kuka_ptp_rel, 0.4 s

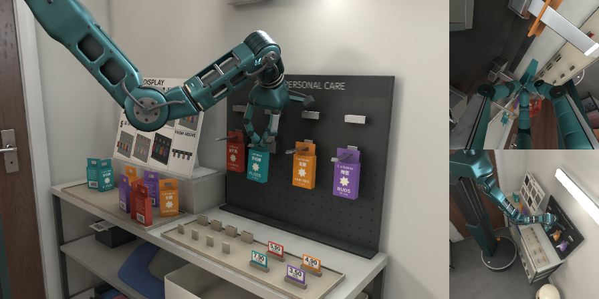R joints 8 32 92 42 -92 156, 567 53 252, -6 31 -95, -81 -57 -14, 11, tips 0 -16 152, 11 6 152, -10 6 151. Torso joints 839. Base. Camera 265 -838 427, 22 95 -21, 97 -23 0

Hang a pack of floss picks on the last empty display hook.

PTP_REL {A1 0.06, A2 -0.09, A3 0.13, A4 0.03, A5 -0.06, A6 -0.01}
GRIP(19.5)
SET_index({index_x 0.9, index_y 0.3, index_z 0.1})
SET_middle({middle_x -0.7, middle_y 0.2, middle_z 0.6})
